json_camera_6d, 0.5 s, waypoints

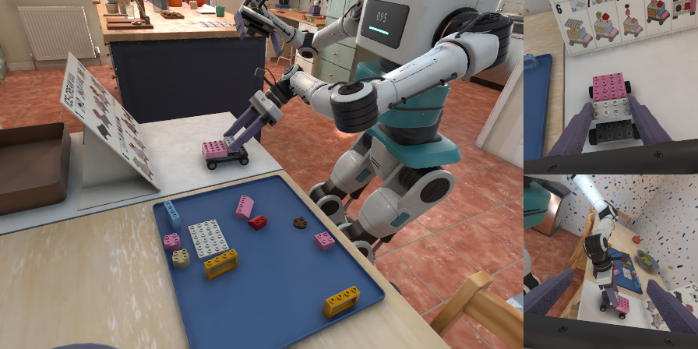R -2 -426 967, 15 80 -59, -85 -20 -49, 128. L -91 -101 892, -72 67 17, -33 -55 77, 63. Camera 1233, 5 -82 -57
{"right": {"position": [-0.002, -0.426, 0.967], "rotation": [0.509, -0.569, -0.646, -0.848, -0.201, -0.491], "gripper": 0.128}, "left": {"position": [-0.091, -0.101, 0.892], "rotation": [-0.609, -0.501, -0.614, -0.327, -0.547, 0.771], "gripper": 0.063}}

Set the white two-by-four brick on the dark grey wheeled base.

{"right": {"position": [-0.002, -0.426, 0.968], "rotation": [0.509, -0.570, -0.645, -0.848, -0.202, -0.491], "gripper": 0.128}, "left": {"position": [-0.094, -0.097, 0.893], "rotation": [-0.610, -0.494, -0.620, -0.324, -0.559, 0.764], "gripper": 0.053}}
